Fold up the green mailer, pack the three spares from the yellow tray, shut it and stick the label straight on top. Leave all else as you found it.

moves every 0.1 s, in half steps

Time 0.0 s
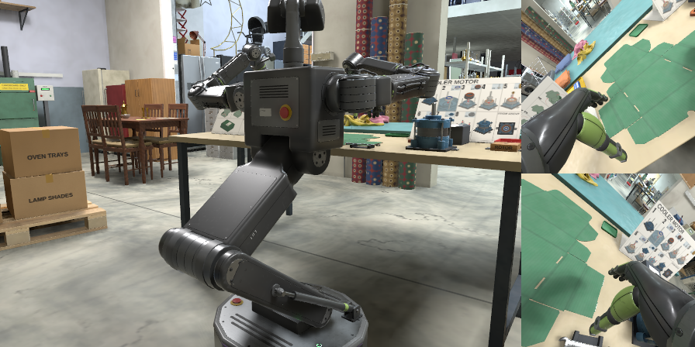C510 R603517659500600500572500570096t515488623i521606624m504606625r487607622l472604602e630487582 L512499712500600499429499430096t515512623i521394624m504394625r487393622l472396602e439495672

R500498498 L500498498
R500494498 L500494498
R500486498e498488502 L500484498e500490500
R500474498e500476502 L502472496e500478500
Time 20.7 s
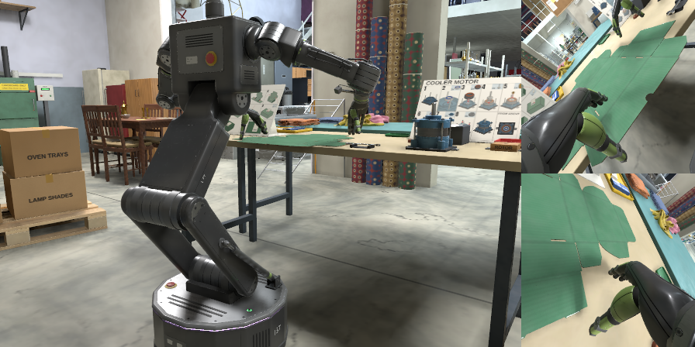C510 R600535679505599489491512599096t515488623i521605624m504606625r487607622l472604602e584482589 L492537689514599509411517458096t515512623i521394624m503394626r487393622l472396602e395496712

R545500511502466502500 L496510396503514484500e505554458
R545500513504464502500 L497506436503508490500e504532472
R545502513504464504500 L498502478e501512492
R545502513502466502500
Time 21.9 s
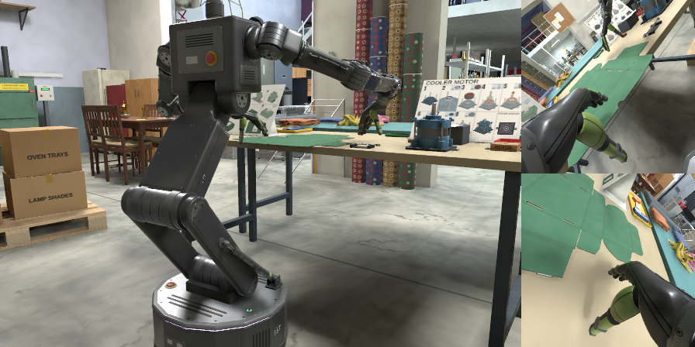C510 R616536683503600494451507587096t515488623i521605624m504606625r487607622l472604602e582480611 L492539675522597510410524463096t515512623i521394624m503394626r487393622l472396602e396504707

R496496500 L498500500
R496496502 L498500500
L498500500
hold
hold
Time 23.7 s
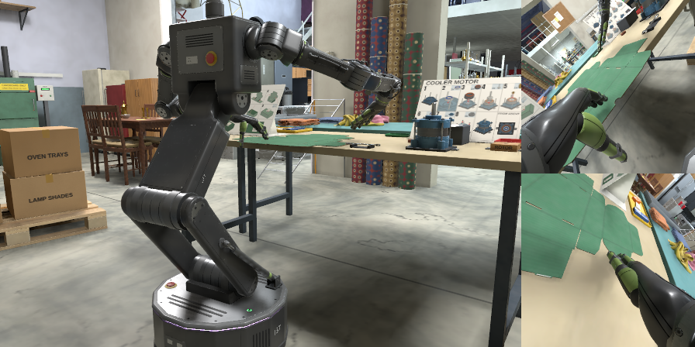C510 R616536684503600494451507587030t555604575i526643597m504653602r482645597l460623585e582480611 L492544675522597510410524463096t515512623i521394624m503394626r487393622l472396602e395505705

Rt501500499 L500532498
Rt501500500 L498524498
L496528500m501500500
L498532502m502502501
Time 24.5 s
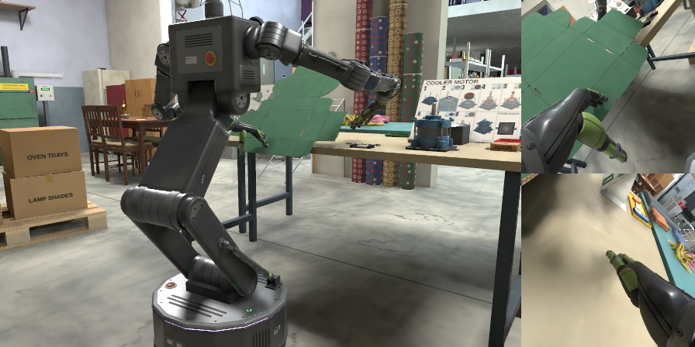C510 R616536684503600494451507587031t558602574i526643597m504653602r482645597l460623585e582480611 L492552674524596511411527464096t515512623i521394624m505394626r489394622l472396602e392508701

Lr499500500
Rt499501500 Lm499499500r499498500
hold
Lr499497499
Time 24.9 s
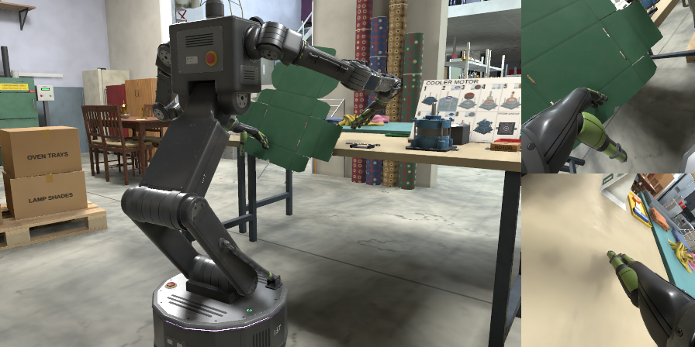C510 R616536684503600494451507587030t556604574i526643597m504653602r482645597l460623585e582480611 L492553675522597510410524464096t515512623i521394624m504394625r488396622l472396602e393508702

Rt501499500 Lr499495499
Rt501500500 Lr498494498
R498500500t499500500 Lr498493498
R494518504502500500500 Lr498493498
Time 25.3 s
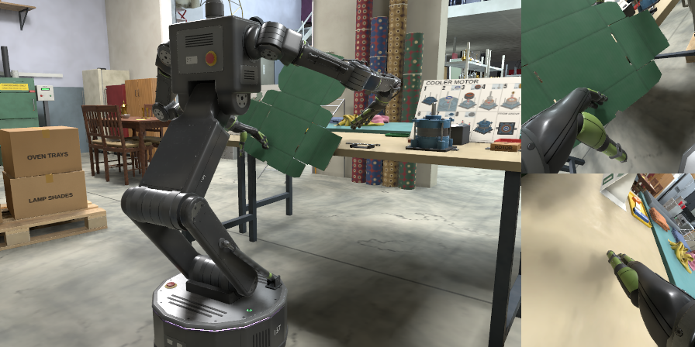C510 R616536684503600494451507587030t557603574i526643597m504653602r482645597l460623585e582480611 L492553674522597510410524464096t515512623i521394624m504393626r488396622l472396602e393507702

R489546511504500502500 Lr498493498
R479552520508500503500 Lr499493498
R468542529512500505500
R459530535516500505500
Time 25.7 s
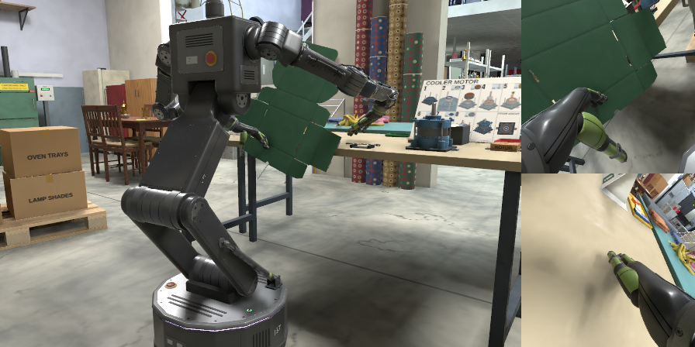C510 R612546688500600499451501587030t555604574i526643597m504653602r482645597l460623585e579485614 L492553674522597510410524464096t515512623i521394624m504393626r487393622l472396602e393507702

R453522542518500505500
R451518544518498505500
R449518546518498505500 Lr500498499
R451518546518500505500 L498492500r500502500
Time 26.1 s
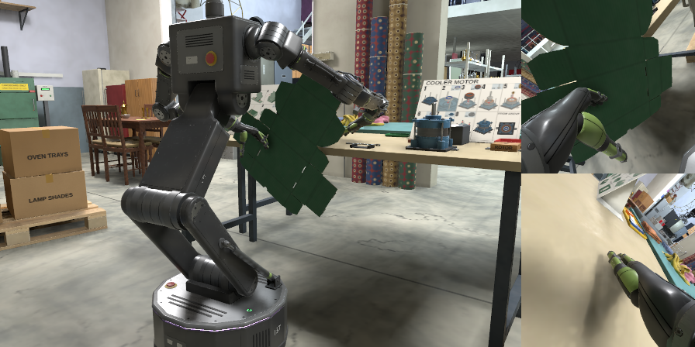C510 R602551698497599513450487586030t556604574i526643597m504653602r482645597l460623585e575492615 L492553675522597510410524464096t515512623i521394624m504393626r487389620l472396602e393507702

R454516548518500505500 L498482498r501503501e505492510
R456516548518498505500 L498474498r501503501
R455518546518498505500 L498472498
R468512531514500503500 L498464498
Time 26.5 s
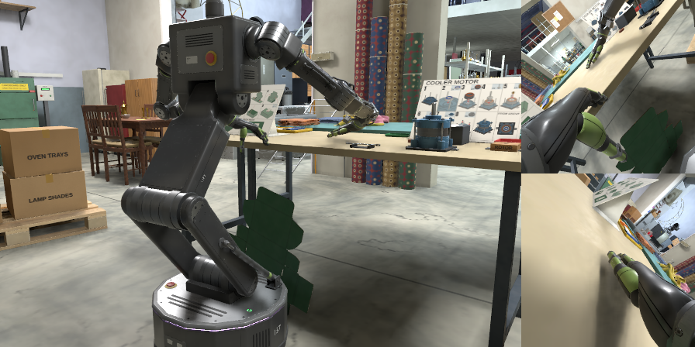C510 R592556709492596526450473583030t556604574i526643597m504653602r482645597l460623585e570497619 L492548675522597510410524463096t515512623i521394624m504393626r488393621l472396602e394506704

R487502513 L502454500
L525456510500490500500
L556468524498478502500
L575484532498470504500e598524498
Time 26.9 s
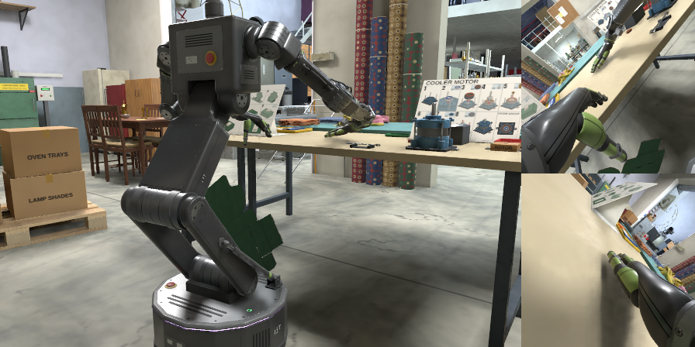C510 R590556711492595529450471582030t556604574i526643597m504653602r482645597l460623585e569498620 L498540677521597511413523456096t515512623i521394624m504393626r488393621l472396602e403508705

L577498534498470504500e598522492
L554518524500478502500e561520487
L523542508500490500500e517516485
L502550502
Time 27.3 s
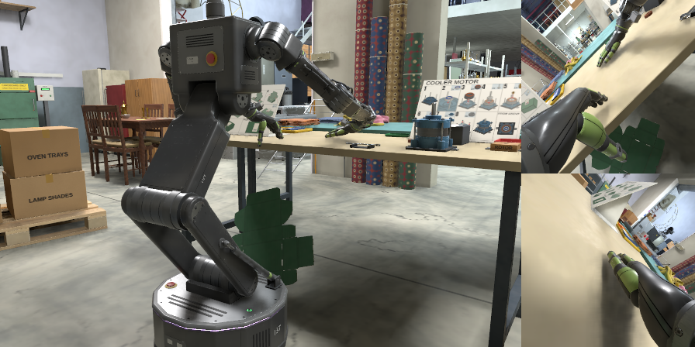C510 R590556711492595529451471582030t556604574i526643597m504653602r482645597l460623585e569498620 L510544683516598513421521442096t515512623i521394624m504393626r488393621l472396602e416512703

L496544500
L494532500
L496528500m500504501
R500500502 Lm501506502
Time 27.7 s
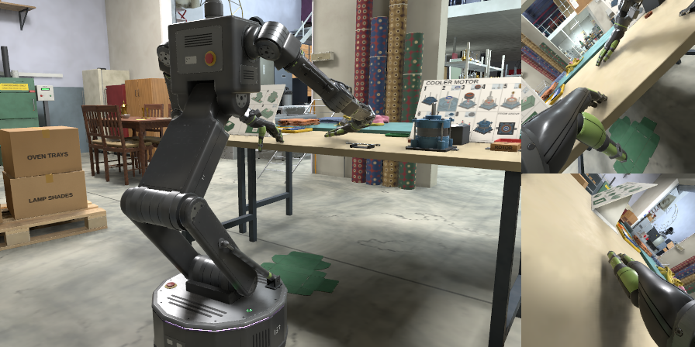C510 R590556711492595529450471582030t556604574i526643597m504653602r482645597l460623585e569498620 L510548683521597515422526443096t515512623i521392624m503389623r488393621l472396602e414513701

Li500502501m501507503
Lm501508503
Li500503501m501509503
Lm501510504
R502502500 Lm501511504
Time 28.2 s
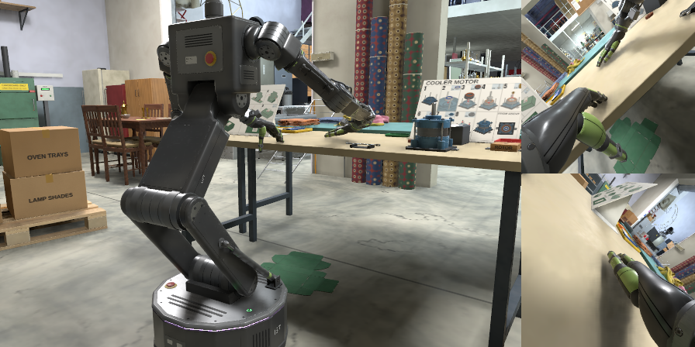C510 R590556711492595529450471582030t556604574i526643597m504653602r482645597l460623585e569498620 L510548683521596516422527443096t515512623i521393624m504389624r488393621l472396602e414513701

Lm501512504
L494522500i501503501m501513503
hold
Lm501514504
Lm501515504
hold
Lm501516503
Li500502501
Lm501517503
hold
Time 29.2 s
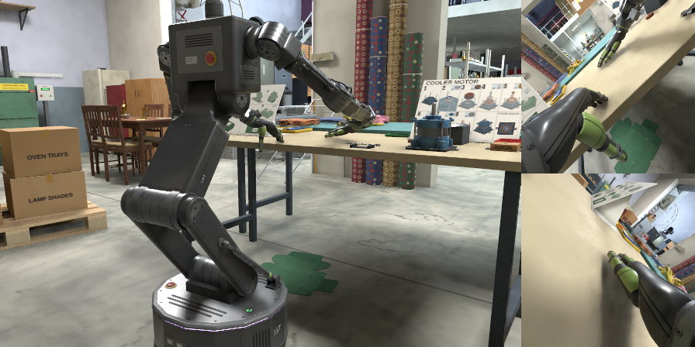C510 R590556711492595529450471582030t556604574i526643597m504653602r482645597l460623585e569498620 L510548683522596516422527443096t515512623i521395624m504391625r488393621l472396602e414513701

Lm501518503
R500484500 L494508498t500484501i499512501m500519501r500512500l500509504
R500460500e519486483 L494482498m500516501
R500442500 L488460501t500487500i500514500m499513500r500512500l500506503
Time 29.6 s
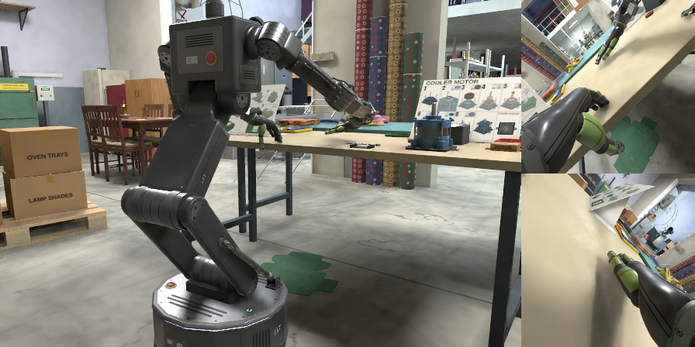C510 R591551711492595529451471582030t556604574i526643597m504653602r482645597l460623585e570497618 L510545683518597514421523443077t515498624i521406626m504405626r488404621l472404606e415513702

R498434498 L483444511494498506500t500495500i500511500m500512500r500512500l501508503
R491432491500502500500 L468442531496496502500t500494500i500505500m500510500r500505500l501509503e484470531
R485430483498504500500 L448452556498494502500i500505500m500505500r500505500e451458538
R474428470496510500500 L435460573500492502500t500499500i500501500m500499500r500503500e427452536
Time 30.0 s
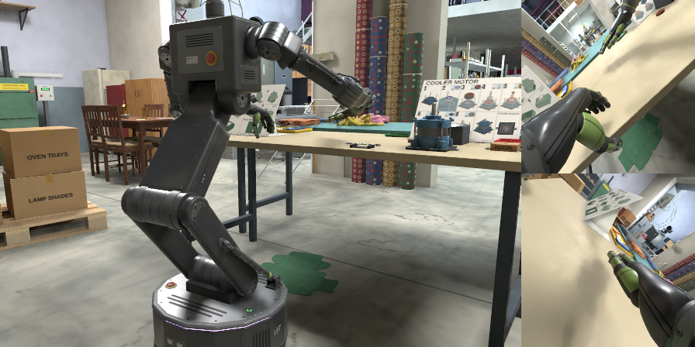C510 R589537709493596528453472584030t556604574i526643597m504653602r482645597l460623585e575493610 L502534692516598513423521439062t515491624i521415625m504413625r488413622l473412609e410507707

R462424455494518502500 L430462580500492502500t500492500i500506500m500502500e416444531
R454424443494522504500 L430462580498492500500t500499500i500501500m500501500e414438525
R449420440494522504500 L432462579498490500500t500493500i500504500m500503500e413434517
R449420440492522505500 L432464579498490502500t500503500i500498500e414430509
